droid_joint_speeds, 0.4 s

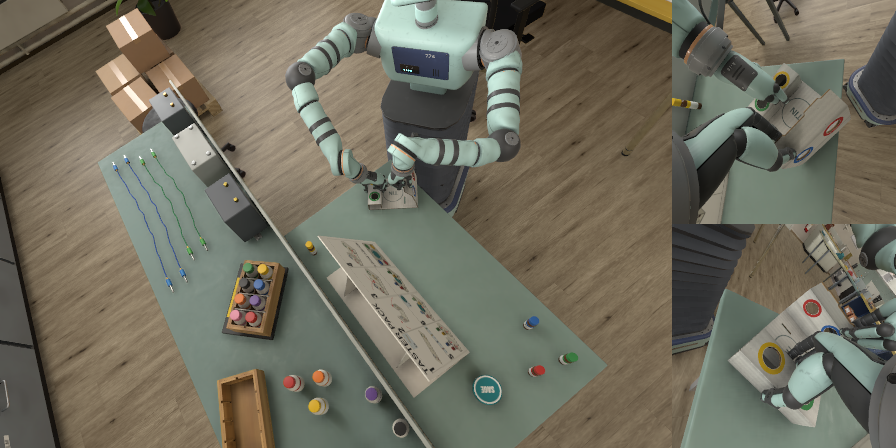R joints 111 39 -111 80 -45 56 84, 521 -22 22, 6 -6 -100, -38 92 -8, 26, tips 13 11 104, 13 62 105, 5 37 52. L joints 81 36 -46 89 124 -130 40, 514 92 91, -18 48 -86, -30 81 51, 0, tips 13 -36 103, 14 -44 105, 5 -38 52. Torso joints 191. Base. Camera 1099 309 1092, -34 -34 -88, -40 90 -19

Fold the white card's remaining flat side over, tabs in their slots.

[0.00, 0.00, 0.00, 0.00, 0.00, 0.00, 0.00, 0.87, 0.000, 0.000, 0.000, 0.000, 0.000, 0.000, 0.000, 0.000, 0.000, -0.05, -0.04, 0.07, 0.00, -0.09, 0.07, -0.06, 1.00, 0.001, 0.003, 0.002, 0.000, 0.000, 0.000, 0.000, 0.000, 0.000, 0.000, 0.000, 0.000, 0.000]
